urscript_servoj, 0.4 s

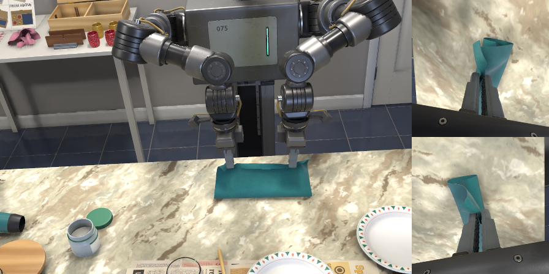R joints 112 7 -109 94 -70 21 88, 523 -52 94, 1 4 -100, -100 2 -1, 6. L joints 117 15 -119 100 -62 22 83, 527 120 90, 0 -4 -100, 100 -2 0, 5. Torso joints 720. Base. Camera 1592 17 987, -80 -9 -60, -4 99 -10
servoj([1.9598, 0.1222, -1.9110, 1.6324, -1.2157, 0.3627, 1.5399]) # right
rq_move(241) # right
servoj([2.0396, 0.2564, -2.0752, 1.7427, -1.0778, 0.3868, 1.4567]) # left
rq_move(242) # left
set_torso([0.720])
set_base([0.000, 0.000, 0.0000])

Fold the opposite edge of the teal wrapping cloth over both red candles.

servoj([1.8687, 0.1111, -1.9094, 1.8019, -1.2114, 0.2224, 1.7028]) # right
rq_move(247) # right
servoj([1.9624, 0.2491, -2.0856, 1.9049, -1.0581, 0.2345, 1.5989]) # left
rq_move(248) # left
set_base([0.000, 0.000, -0.0004])
